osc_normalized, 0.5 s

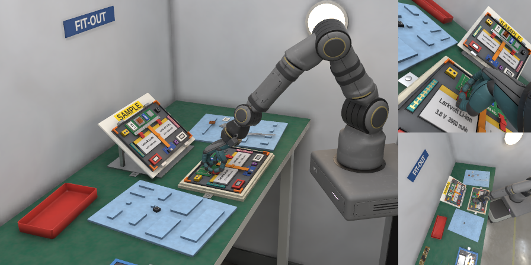R 486 -80 23, 5 17 -98, 78 -62 -7, 0, tips 15 30 91, 15 46 92, 6 37 53. Base. Camera 716 1253 764, -13 -90 -41, -99 15 -3

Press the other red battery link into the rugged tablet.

[-0.003, 0.000, -0.051, 0.000, 0.000, 0.000, 1.00, 0.004, 0.012, -0.008, 0.006, -0.016, -0.012, 0.000, 0.000, 0.000, 0.000, 0.000, 0.000]
